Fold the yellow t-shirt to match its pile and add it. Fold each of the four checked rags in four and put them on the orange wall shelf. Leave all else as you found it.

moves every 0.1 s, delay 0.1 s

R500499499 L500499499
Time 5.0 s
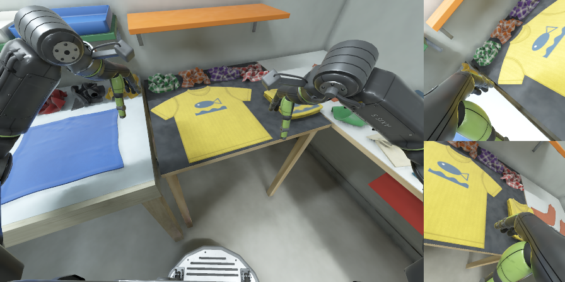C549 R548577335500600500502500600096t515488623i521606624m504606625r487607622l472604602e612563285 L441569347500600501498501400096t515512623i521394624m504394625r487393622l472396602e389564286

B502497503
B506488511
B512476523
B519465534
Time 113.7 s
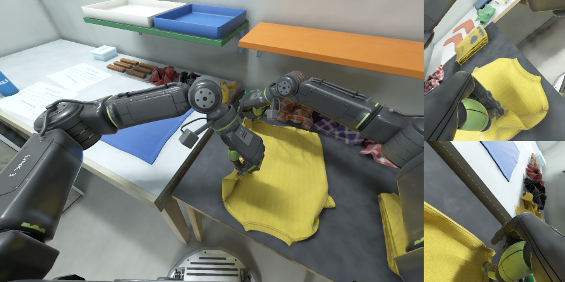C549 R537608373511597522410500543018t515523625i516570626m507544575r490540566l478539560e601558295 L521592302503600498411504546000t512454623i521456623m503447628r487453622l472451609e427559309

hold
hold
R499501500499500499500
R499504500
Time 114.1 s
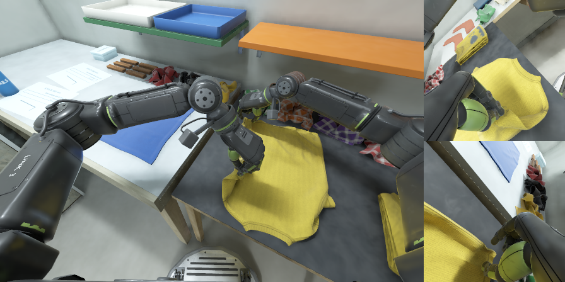C549 R536609373511597521410501543018t515523625i516570626m507544575r490540566l478539560e601559295 L521592302503600498411504546000t512454623i521456623m503447628r487453622l472451609e426559309

R498506500498500499500
R498507500497500499500
R498506499
R499505499499500500500
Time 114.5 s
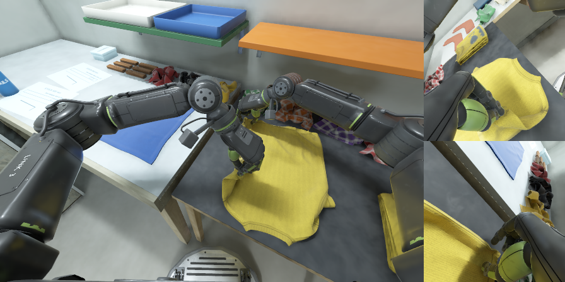C549 R536612373511598518410503543018t515523625i516570626m507544575r490540566l478539560e599560296 L521592302503600498411504546000t512454623i521456623m503447628r487453622l472451609e427559309

R500504499
R499503499
hold
R500502499i499500500
hold
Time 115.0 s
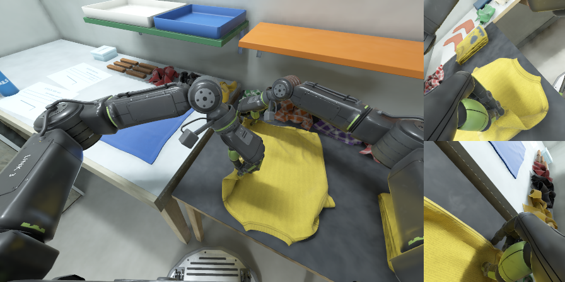C549 R536614373511598518410502543018t515523625i515570625m507544575r490540566l478539560e599561296 L521592302503600498411504546000t512454623i521456623m503447628r487453622l472451609e427559309

Ri499501500
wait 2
R501501499t500506500i500495500
R502501498
R503501498t500506500i500494500
R503501498t501506500i501494500
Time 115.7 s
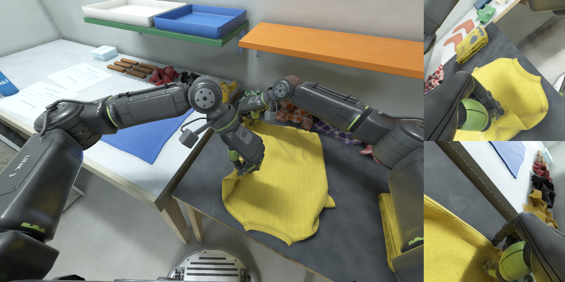C549 R537613373511598518410502543011t515529625i515566626m507544575r490540566l478539560e599561296 L521592302503600498411504546000t512454623i521456623m503447628r487453622l472451609e427559309

R503501497i501494500
Rt500505500i501493500
R502502497t500505500i501493500
R502502497t500505500i501493500
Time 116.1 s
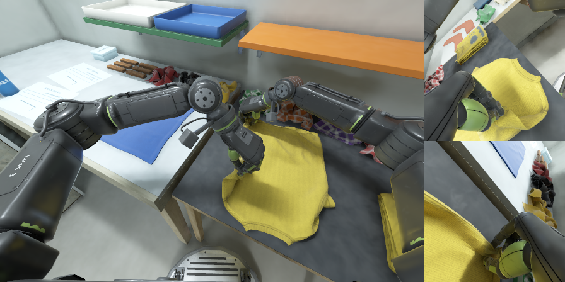C549 R538613373511598518410502543003t515534625i516560626m507544575r490540566l478539560e600561295 L521592302503600498411504546000t512454623i521456623m503447628r487453622l472451609e427559309

R503502497499500499500t500506499i501492499
R504502498t500506500i501491499
R504502498t500506499i501492498
R504502498t500506499i501492498
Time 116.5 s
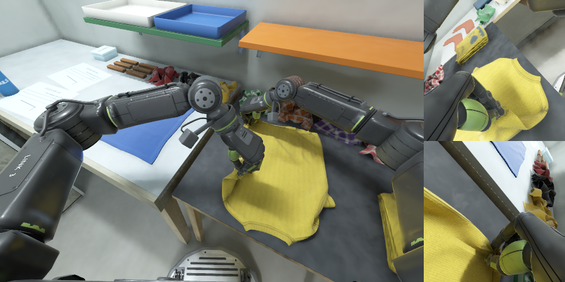C549 R539613372511598518410503543000t514538625i516555627m507544575r490540566l478539560e601561295 L521592302503600498411504546000t512454623i521456623m503447628r487453622l472451609e427559309

Rt501507499i501496499
Rt502516495i503483494m500500498l501500499
R501502498t504529487i506470486m500500497r500500497l501500497
Rt505538479i508460477m500500497
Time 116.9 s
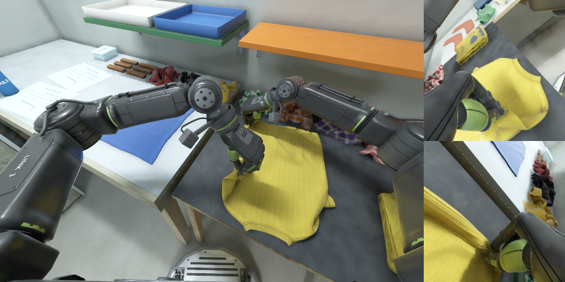C549 R539613372511598518410503543000t515540625i516555627m507544572r490540564l479539558e601561295 L521592302503600498411504546000t512454623i521456623m503447628r487453622l472451609e427559309

Rm500500497r500500497l501500497
Rm500500497r500500497l501501497
Rm500500497
Rm500500497r500500497l500500498
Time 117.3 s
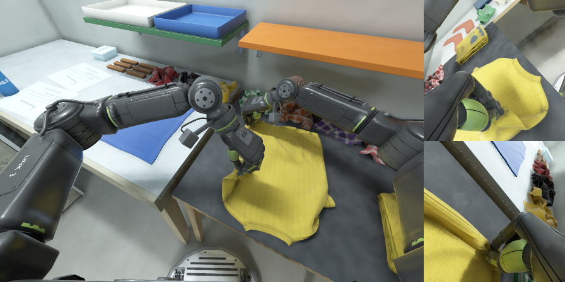C549 R539613372511598518410503543000t515540625i516555627m507544569r490540561l479540555e601561295 L521592302503600498411504546000t512454623i521456623m503447628r487453622l472451609e427559309

R500501498m500500497r500501497l500500498
R501499498501500499500m500500497l500500498
R502495498502501499500m500500497r500501498l500501498 L500498499500499500500
R503490497503501500500m500500497r500501498 L501497499
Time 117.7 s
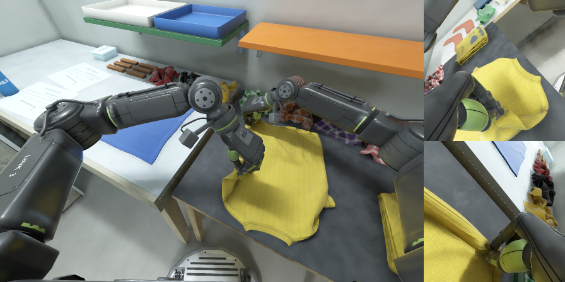C549 R540612371512597519410503543000t515540625i516555627m507544565r490541558l479540552e602560294 L521592302503600498411504545000t512454623i521456623m503447628r487453622l472451609e427559309

R504486497504501500500t504531485i506467483l500501498 L501496499501498500500
R505486497504502499500t503523490i505474489m500501498r500501498 L502497498
R505487496504502499500t502519492i503478491l500501499e509491494 L503498498500498500500
R507490496504502499500m500501499r499502499 L505499498500498500500
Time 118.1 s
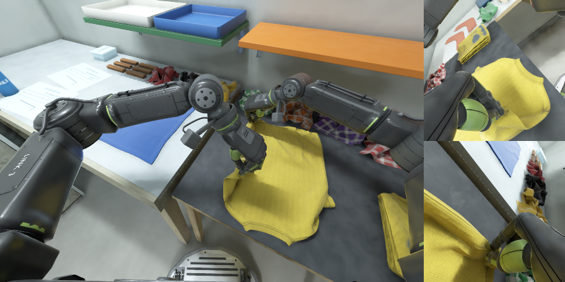C549 R542607371513596524411501545000t515539625i517555627m507545563r490542556l478541551e606557291 L522591302503600498410503543000t512454623i521456623m503447628r487453622l472451609e427558309

R508491496503502499500 L508499497500497500500
R509492495502503499500i501479491 L514500494500496500500
R510493495502503499500 L519501492500495499500
R511494495502503499500 L522502491501495499500
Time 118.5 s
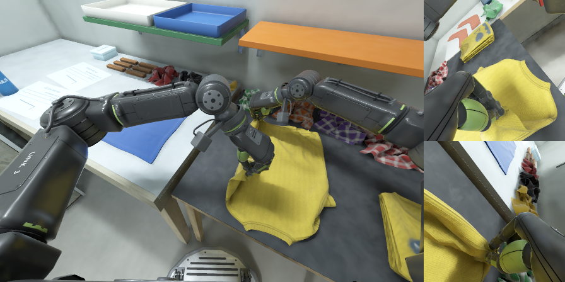C549 R546604369515595527413500549000t513540625i516555626m507545562r490543555l478542551e610555288 L528591300503600498408504538000t512454623i521456623m503447628r487453622l472451609e432557310

R511495495502503499500 L524502491501496500500
R511497495501503499500 L523503491500496500500e521496503
R511498495 L521505491500496499500e517496502
R511500495500502500500 L518507492500497499500e517500501
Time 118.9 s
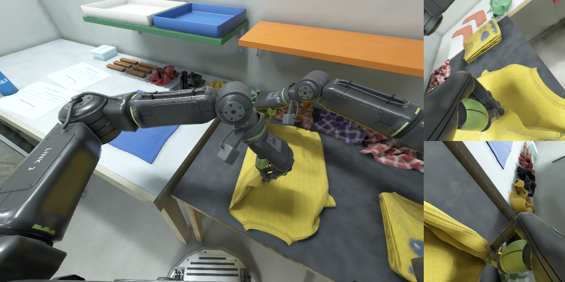C549 R552603368517594528415500552000t513540625i516555626m507545562r490543555l478542551e613554285 L538593296503600499405504532000t512454623i521456623m503447628r487453622l472451609e440555311

R510501495 L518509493500497500500
R511503496499501500500 L518512493500497500500
R511504496498501501500t504520493 L517513493501497500500
R510504496498502501500 L515512494501497499500
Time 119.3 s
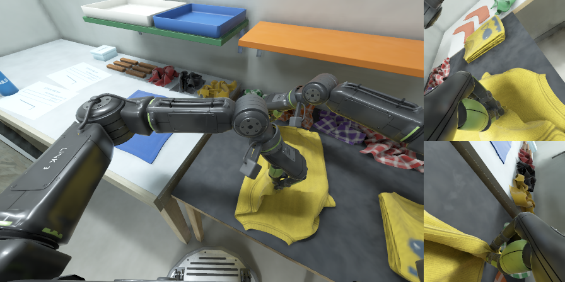C549 R557605366517595526416500554000t513540625i516555626m507545562r490543555l478542551e616555282 L547599293503600499404503528000t512454623i521456623m503447628r487453622l472451609e448557311

R509504496 L514512494500498499500
R507504496499501500500 L512512495500498500500
R506504496499502501500 L510511496500498500500
R506505497499502501500 L509511496500498499500
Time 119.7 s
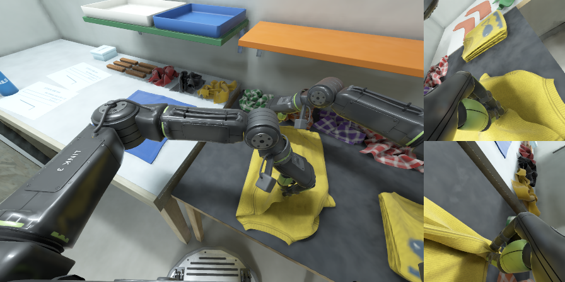C549 R560607365516595525417500556000t513540625i516555626m507545562r490543555l478542551e617556280 L552604292503600499403503525000t512454623i521456623m503447628r487453622l472451609e453560311

R505505497499502501500 L508511496501498499500
R504504498 L506509497
R502502498499501500500 L503505497500499500500
L501502498
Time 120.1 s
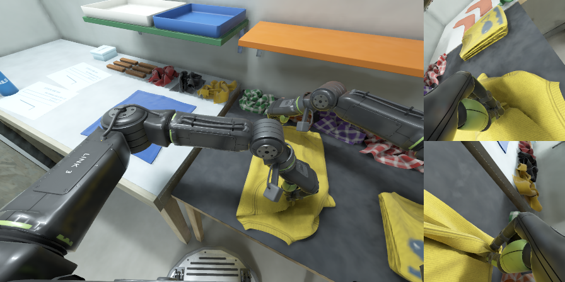C549 R562609364516596523418500558000t513540625i516555626m507545562r490543555l478542551e618557279 L555608291504600499403504523000t512454623i521456623m503447628r487453622l472451609e456562310

R499499499 L499500499
hold
hold
hold
R497499500 L500501499
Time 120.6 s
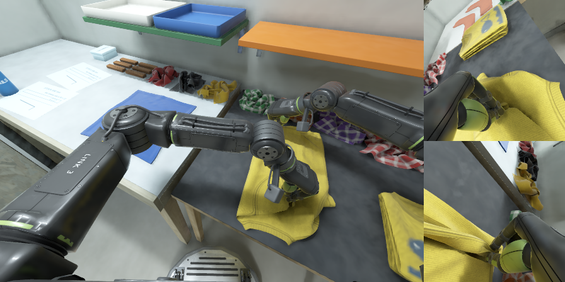C549 R562609364516596523418500558000t513540625i516555626m507545562r490543555l478542551e618557279 L555608291504600499403504523000t512454623i521456623m503447628r487453622l472451609e456562310

R494500501 L502504498
R493500501 L502505498
R494500500 L502505499
R496499500
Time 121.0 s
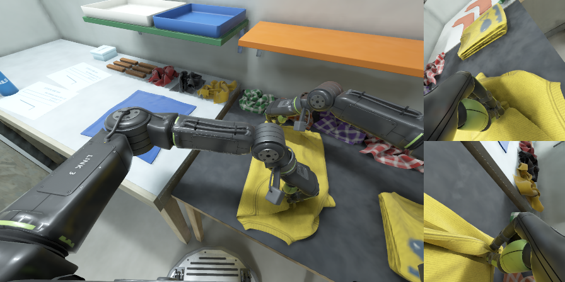C549 R560610365516596523418500558000t513540625i516555626m507545562r490543555l478542551e617557280 L556610291503600499403504523000t512454623i521456623m503447628r487453622l472451609e457563310

hold
R499499499
hold
Rt504519493i504479492 Lt507470483
R500499499t503512495i502486495m500500502r500499502l500499501 Lt506480490i499505498m502509494r500496500l499495501
R502499498t502497498i500501498m500499508r500498506l501498506 Lt504502499i500491502m501494499r500487500l499490501
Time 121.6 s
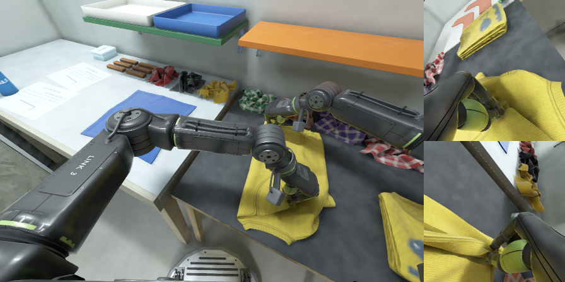C549 R560610365516596523418500558000t513540625i516555627m507545563r490543556l478541551e617557280 L556611291504600499403504523000t512454623i521456624m503447628r487452622l472450609e457563310

R502499498t502488500i499513500m500500508r501497507l501498505 L499498499t503518502i500481502m501491497r499482501l500484500
R502498498t502487500i499516500m500497506r500499507l501499507 Lt503521502i500482502m501487499r500489500l500488500
R501498498t501488500i499512499m500499504 Lt503518502i501485500m500490498r500492499l501494499
R501498498t500495500i500503499m500499503r500500502l500500502 Lt500506500i500492499m500495499l501495500
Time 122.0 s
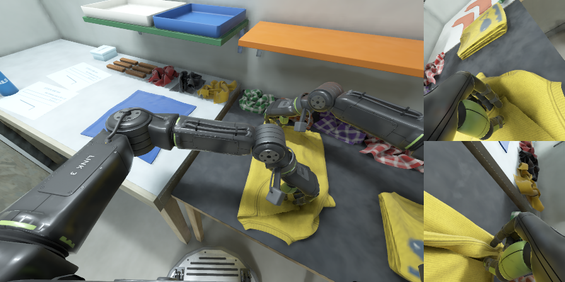C549 R561610364516596523418500558014t515527624i515568626m507543571r490540564l479539559e617557279 L556610291504600499403504523022t515473624i522437626m504434626r487436622l472435609e457563310

R501499498t500499500r500500502l500500501 L499498499
R502499498m499501502 Li499498500
R504499497t500501500i500499500 L499497499t500499500
R507498496 L499495499500499500500
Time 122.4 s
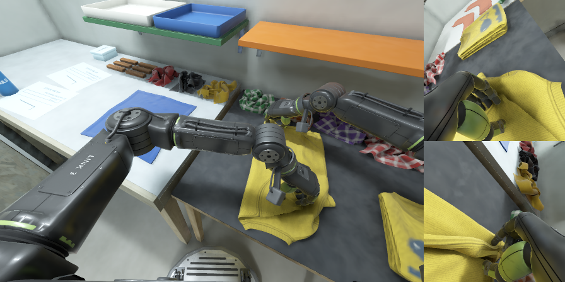C549 R563610364516596523418500558015t515526624i515568625m506543574r490540566l479539560e618557278 L556610291504600499403504523025t515473624i521434625m504433625r487433621l473432610e457563310

R510498495500501500500 L499493499
R512498494500502500500 L499492499500499500500
R513499493500502500500 L498491498500498500500
R513498493500502500500e506496492 L498490498
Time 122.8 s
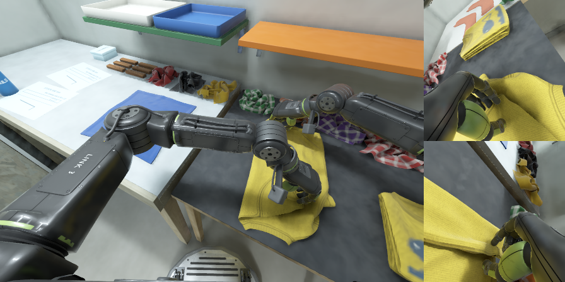C549 R569610361516596522420500560015t515526624i515568625m506544574r490540566l479539560e621557274 L556606290503600499402504520024t515473624i521434625m504433625r487433621l473432610e457561310

R511497493500503500500 L498489499500498500500
R509496493500504500500 L498489499500498500500
R508494493500506500500 L497489499501497500500
R508491493500507500500 L497489499501497501500
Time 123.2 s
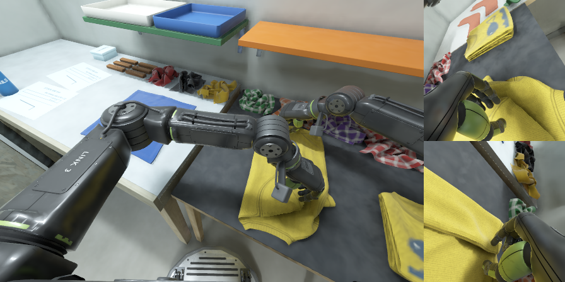C549 R573609359517596521424500564015t515526624i515568625m506544574r490540566l479539560e624555271 L556603290503600500402503518024t515473624i521434625m504433625r487433621l473432610e456559311

R507488492500508500500 L496488498500497501500e500488501
R506487492500507500500 L495488498500497501500
R504488494500506499500 L495490498
R502490495500505499500 L496492499500498500500
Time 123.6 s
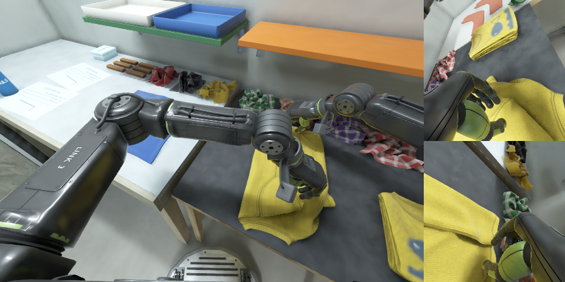C549 R576604356520596519431500572015t515526624i515568625m506544574r490540566l479539560e625554267 L554598290502600500401502514024t515473624i521434625m504433625r487433621l473432610e455554311

R500494497 L498495499
hold
hold
hold
hold
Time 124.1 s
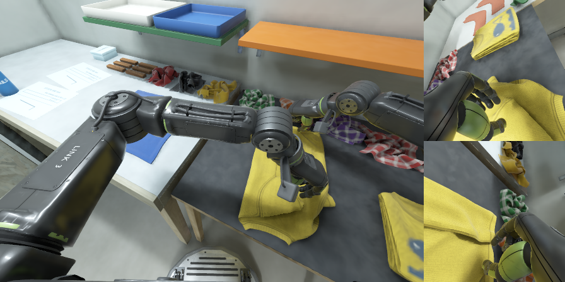C549 R576603356520596519432500574015t515526624i515568625m506544574r490540566l479539560e626553267 L554597290502600500401502512024t515473624i521434625m504433625r487433621l473432610e455554311

Lt500504501i500494501m500504498r500501500
Lt500516502i499481502m501516486r501512493l501505498
Lt500529501i496472501m501523469r502525475l505521488
Lt501531499i495469497m502518457r502524458l507530469
Lt501524497i496479496m501506466r502513455l505522459
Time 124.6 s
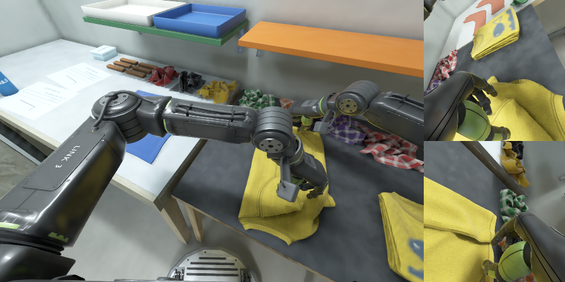C549 R576603356520596519432500574015t515526624i515568625m506544574r490540566l479539560e626553267 L554597290502600500401502512059t515504625i517401626m506457585r489460586l479459587e455554311

Lt500513497m501500483r500502472l501508465
Lm500499494r500499489
Lr500499497l500499495
Ll501500498
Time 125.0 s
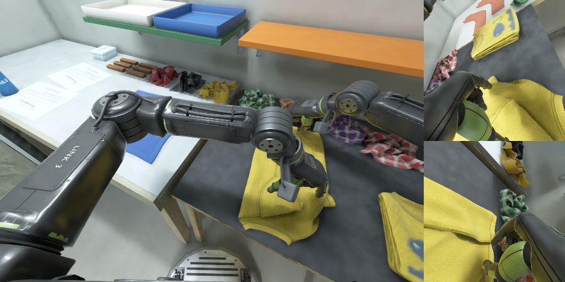C549 R576603356520596519432500574015t515526624i515568625m506544574r490540566l479539560e626553267 L554597290502600500401502512072t515512623i516395624m506456574r490460567l479462561e455554311

hold
hold
Ll500499499
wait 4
R506496494499502501500t500497500i500503500 L494498502500499500500t500496501i500504501
R514493488499503501500t500496500 L489496505500498500500t500483502i500517502
R521490481499505502500 L485494509500496500500t500484501
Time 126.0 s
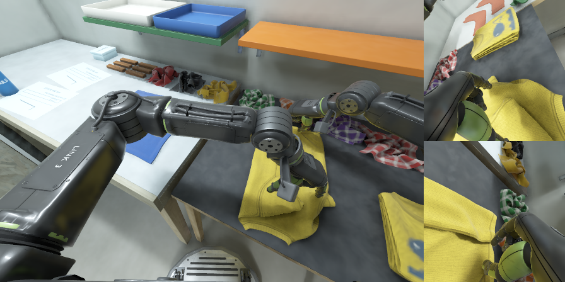C549 R578602354520596518434500575017t515525624i516569625m506544574r490540566l479539560e627553264 L552597291502600500401502511068t515510624i516397625m506456574r490460566l479461560e453554311

R525489475499507502500 L482494512500494501500t500488500i500513500
R527489473498508502500 L481494514500494501500t500491500i500510500
R525490472498508503500 L482493515500494500500t500487500i500511500
R521491472498508503500 L485494516500494500500t500487500i500512500
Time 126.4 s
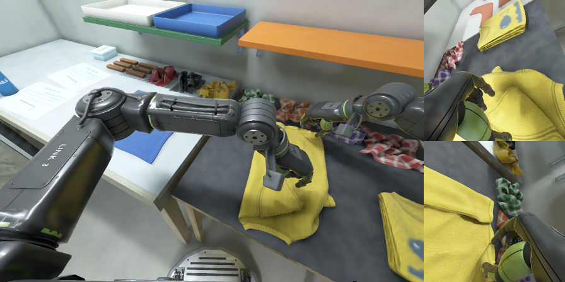C549 R589598344518597514442499581020t515522624i516571625m506544574r490540566l479539560e632551250 L545595297501600500400501504041t515492625i516416626m506456574r490460566l479461560e445552312

R519492472498508502500 L487495517500494501500t500490500i500510500
R516492472498508502500 L490495517500494501500t500493500i500505500
R513493473498508503500 L492496516500494500500t500498500i500503500
R509495473498508503500 L495497515500494500500t500497500i499502500
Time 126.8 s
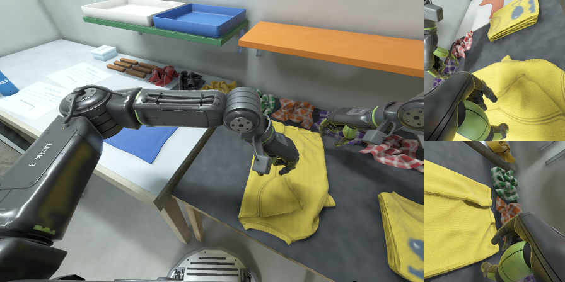C549 R598595331515598509453499588020t515522624i516571625m506544574r490540566l479539560e634550237 L540593305501600500400501493022t515479625i516427626m506456574r490460566l479461560e440551312

R506497474498507503500 L498497514500494501500t500496499i500507499m500500499r500500499l500500499
R503498475498505502500 L501498514501494501500t500499500i500501500m500501500l501500500
R500498475498502503500 L503499514501494500500i500499500l501500500
R498498474498500503500 L505499515500494500500t500501500m500500501e506494500
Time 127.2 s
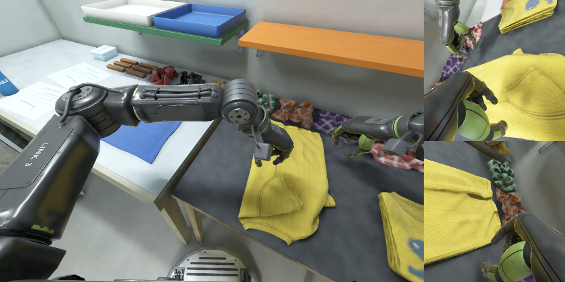C549 R600595321512599506460500592020t515522624i516571625m506544574r490540566l479539560e635549226 L540593311500600500401500485018t515477624i516430625m506457574r490460566l479461559e441551312

R496499472498498503500e498501474 L506499517500493500500e508494501
R494500470498498503500e497503472 L508498519501493500500
R492500468498498503500e495503470 L509499521500493500500
R491500467498498503500e494501469 L510498523500493500500
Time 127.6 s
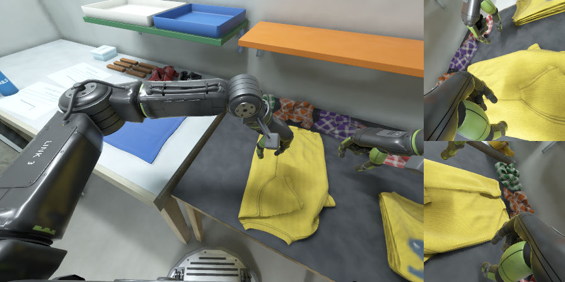C549 R597595307507600503458500591020t515522624i516571625m506544574r490540566l479539560e633550214 L544592320500600500403500474020t515478624i515428626m506457575r490460566l479461559e445549312

R489501466498497503500 L511499524501493499500
R487502465498497504500 L512499526501493499500
R486503466498498504500 L512500526500494500500
R487503472 L510499522500495500500
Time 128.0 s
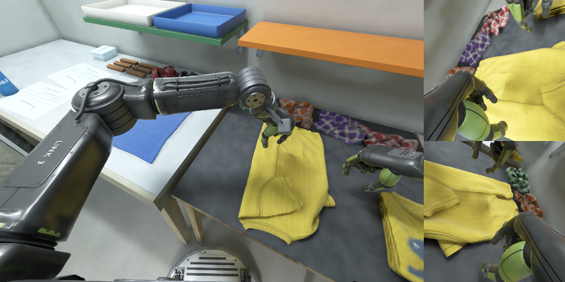C549 R592596293502600501455500589020t515522624i516571625m506544574r490540566l479539560e629550200 L550592332500600499406500465020t515478624i515428626m506457575r490460566l479461559e452549312

R490502479499499502500 L507499516501496500500
R494501489 L503499508
hold
L499499500
